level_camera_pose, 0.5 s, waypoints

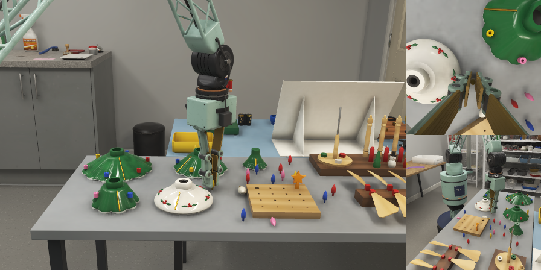R 28 477 1095, 0 100 0, 71 0 70, 11. Base. Camera 513, 0 30 95, 100 -1 0
R507619524500600500571500570011 B500500500

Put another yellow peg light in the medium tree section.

R504607528500600500550500587000
